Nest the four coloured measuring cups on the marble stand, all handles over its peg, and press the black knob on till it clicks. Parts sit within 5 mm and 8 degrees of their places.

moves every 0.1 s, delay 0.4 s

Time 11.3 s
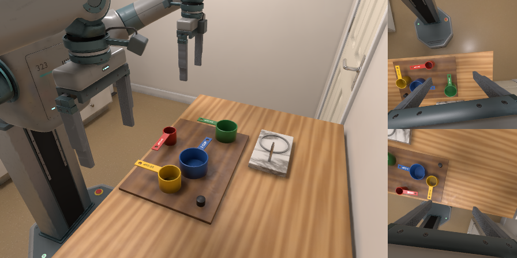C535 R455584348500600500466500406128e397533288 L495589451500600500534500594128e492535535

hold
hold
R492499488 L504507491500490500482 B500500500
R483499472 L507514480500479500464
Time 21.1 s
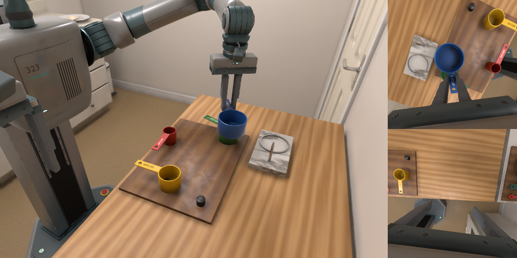C535 R427584313500600500452500412128e353541279 L525609425499600500401499488021e507536508

L520498489499458499500e501495480
L520498489499458499500
L520498489499458500500
L519498489500458500500
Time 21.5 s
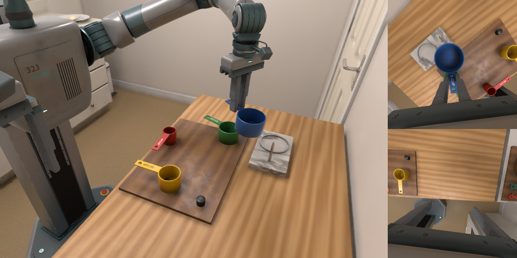C535 R427584313500600500452500412128e353541279 L532607420500600501422500437021e507533502

L519499489500458500500
L519500489500458499500
L519499489500458499500
L520499489500458499500e499497474
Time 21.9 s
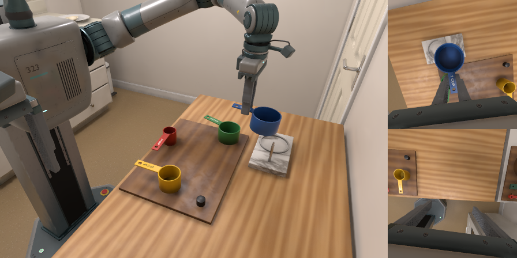C535 R427584313500600500452500412128e353541279 L539606416500600500461500408021e507531496

L520499489500458499500
L519499489500458499500
L519500489500458499500
L519503490500458499500
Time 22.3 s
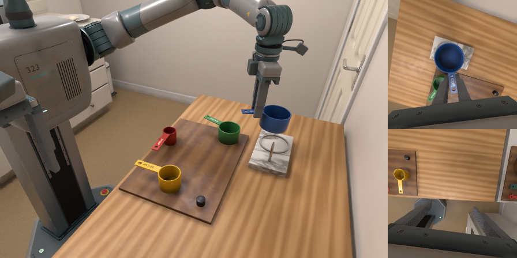C535 R427584313500600500452500412128e353541279 L545607413500600500504500400021e507531489

L518506490499458499500
L518512490499458499500e505517478
L516517491500460500500e506522478
L512525494500471500500e507523482
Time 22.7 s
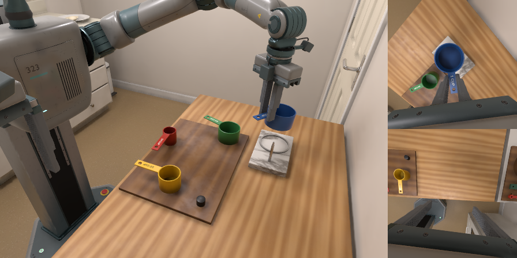C535 R427584313500600500452500412128e353541279 L552607409500600500551501414021e507530481

L509528496500484500500
L504522499
hold
L500503501
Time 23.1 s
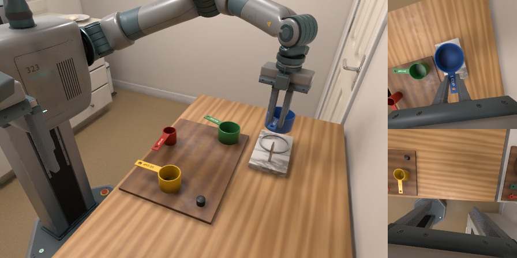C535 R427584313500600500452500412128e353541279 L559611405500600500588500452021e508534474

hold
hold
L499499501
hold
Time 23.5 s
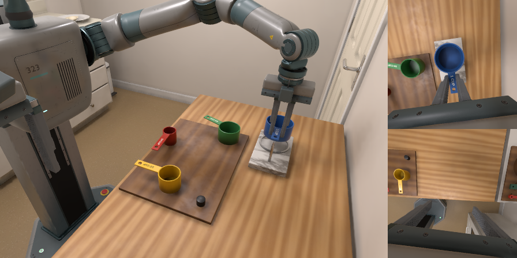C535 R427584313500600500452500412128e353541279 L560618404500600500592500460021e509539471

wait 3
L498504502500499500500
L498509502
L498513502
L499514502
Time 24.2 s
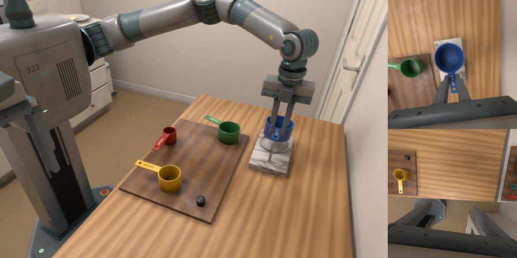C535 R427584313500600500452500412128e353541279 L560618404500600500592500460021e509539471

L500514501
L500513501
L499511501
L499510501500500499500
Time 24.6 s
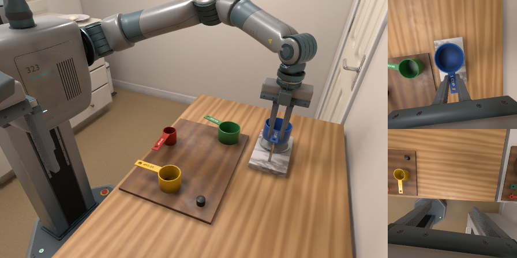C535 R427584313500600500452500412128e353541279 L560621404500600500592500461021e510540472

L499508502
L499507501
hold
hold
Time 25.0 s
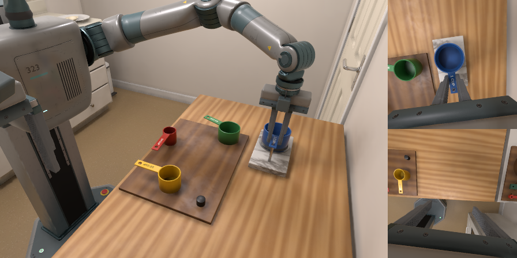C535 R427584313500600500452500412128e353541279 L560626404500600500592500461021e510542472

hold
hold
L499499502500500500513
hold
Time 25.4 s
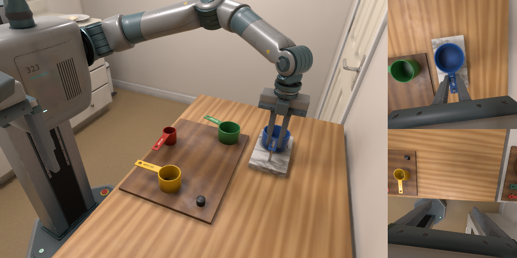C535 R427584313500600500452500412128e353541279 L560629404500600500592500461021e511543472

hold
hold
hold
hold
L497483503500500500504
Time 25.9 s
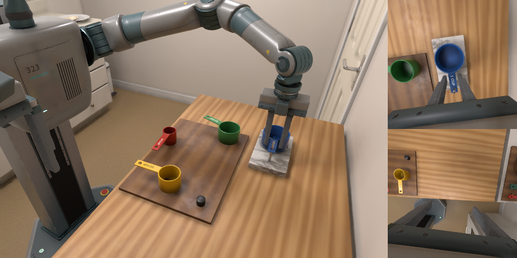C535 R427584313500600500452500412128e353541279 L560629404500600500592500461034e511543472

L493468506500502500500
L484463513499509500500
L475469521499518500500
L470480526500528500500
L469488526500535501500
L470495525501539501500
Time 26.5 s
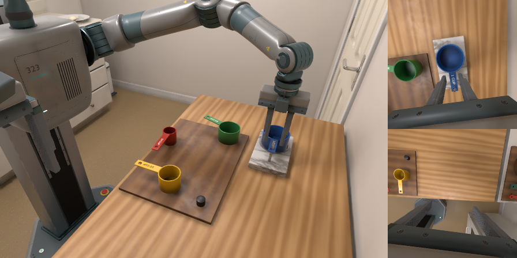C535 R427584313500600500452500412128e353541279 L559625405500600501592500461038e510541473

L470498524500541501500e498497532
L470499525500541500500
L470499525500541500500
L470499525500541500500
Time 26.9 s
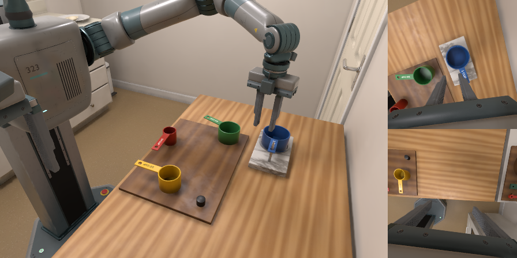C535 R427584313500600500452500412128e353541279 L551616412501600500578499437038e509534485

L470499525501541501500
L470500525501541501500
L470500525500541501500
L470502524500541500500
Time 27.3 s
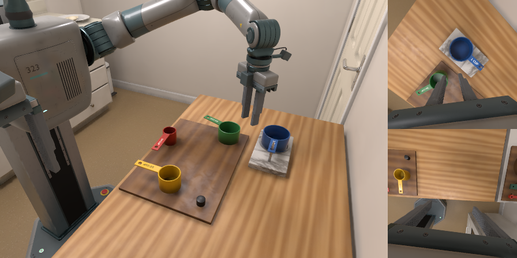C535 R427584313500600500452500412128e353541279 L541616420501600500540499408038e508533497

L470503524500541500500e495506527
L471507524500541500500e496509525
L472511523500539501500e496510524
L476518520500531501500
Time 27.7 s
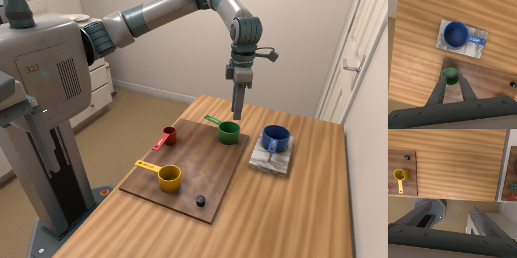C535 R427584313500600500452500412128e353541279 L531616428501600500493500400038e506535508

L481522515500520501500
L488517509500510501500
hold
hold
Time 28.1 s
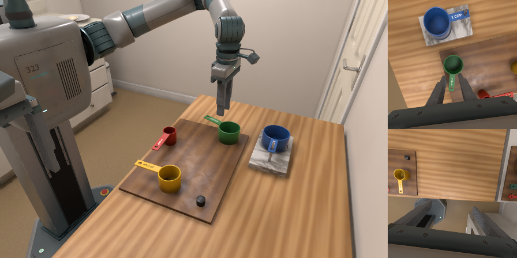C535 R427584313500600500452500412128e353541279 L521618435501600500447500415038e505537518

hold
hold
hold
hold
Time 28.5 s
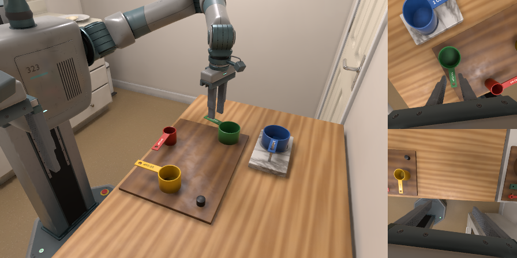C535 R427584313500600500452500412128e353541279 L517624439500600500433500426038e505541522

L500500500
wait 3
L499509501
L499518501501499499500
L499520501
L500515500
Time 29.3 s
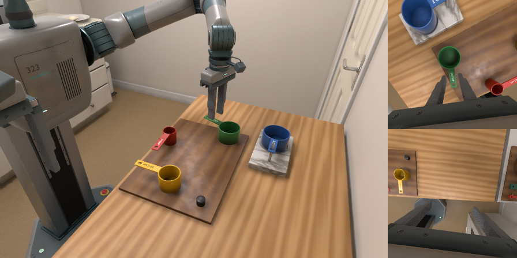C535 R427584313500600500452500412128e353541279 L517625439500600500433500426038e505541522

hold
L499503501
hold
L499500501
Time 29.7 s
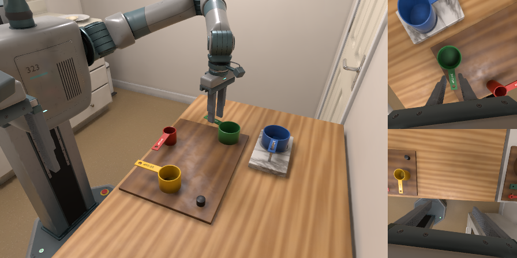C535 R427584313500600500452500412128e353541279 L517629439500600500433501425038e506543521

hold
L500499500499500500462
hold
L499499501
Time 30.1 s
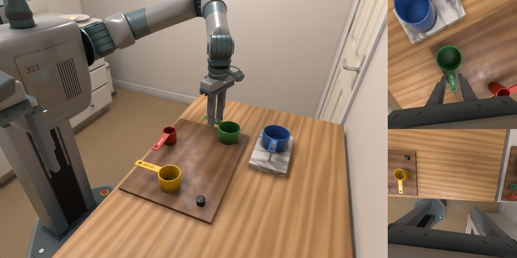C535 R427584313500600500452500412128e353541279 L517631439500600501434501425038e506544521

hold
hold
hold
hold
hold
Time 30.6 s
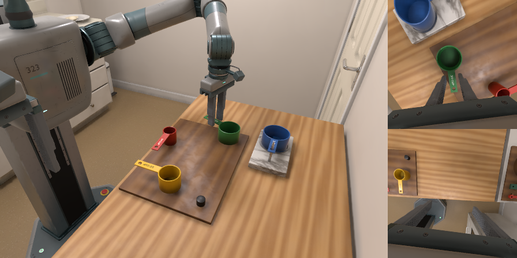C535 R427584313500600500452500412128e353541279 L517631439500600500434500425038e506544521

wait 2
L499481500
L500462500e494481499
L505445496500495500500
L509441492500488500500
L517450486500477500500
